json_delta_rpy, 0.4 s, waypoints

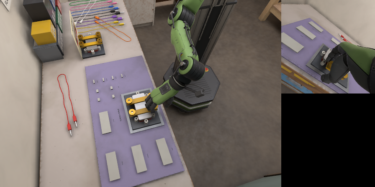R 503 -549 75, 2 1 -100, 8 -100 -1, 49, tips 15 16 124, 21 77 125, 5 83 126, -12 80 122. Base. Camera 789 -712 728, -49 13 -86, 25 97 1

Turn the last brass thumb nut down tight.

{"arm": {"position": {"x": -21.0, "y": -17.9, "z": -0.9}, "rotation": {"roll": -2.1, "pitch": 1.4, "yaw": -0.9}, "grip": 0.47, "thumb": {"thumb_x": 0.0, "thumb_y": 0.0, "thumb_z": 0.1}, "index": {"index_x": 0.0, "index_y": -1.1, "index_z": 0.3}, "middle": {"middle_x": -0.9, "middle_y": -5.7, "middle_z": -0.9}, "ring": {"ring_x": -0.2, "ring_y": -3.3, "ring_z": 0.0}}}
